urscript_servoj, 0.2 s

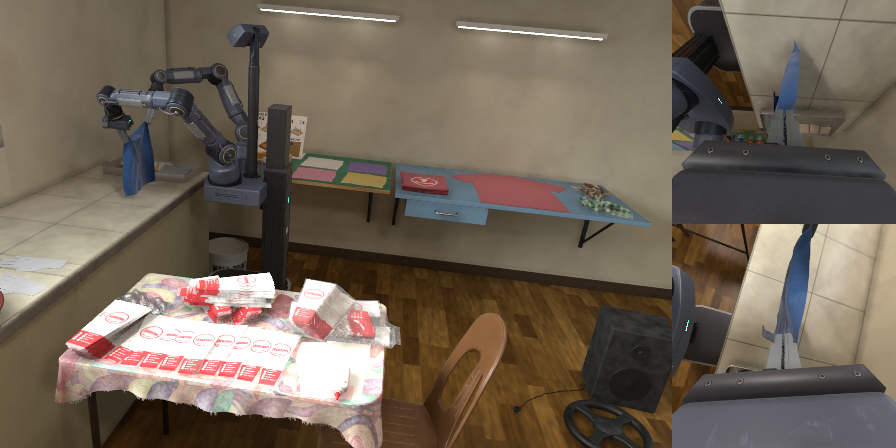R joints -13 32 29 80 -10 63 109, 461 79 332, 4 50 -86, 92 32 23, 2. L joints 55 29 59 77 -16 89 -91, 463 308 289, -2 -47 -88, 100 -5 0, 2. Torso joints 516. Base. Camera -667 2417 823, 7 -93 -36, -99 -11 8
servoj([-0.2318, 0.5606, 0.5144, 1.3927, -0.1677, 1.1078, 1.8981]) # right
rq_move(251) # right
servoj([0.9550, 0.5022, 1.0357, 1.3413, -0.2870, 1.5481, -1.5808]) # left
rq_move(251) # left
set_torso([0.516])
set_base([0.000, 0.000, 0.0000])

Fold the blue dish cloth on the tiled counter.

servoj([-0.2110, 0.5471, 0.4991, 1.4363, -0.1092, 1.0585, 1.9860]) # right
rq_move(255) # right
servoj([0.9316, 0.4841, 1.0282, 1.3289, -0.3121, 1.5610, -1.5687]) # left
rq_move(254) # left
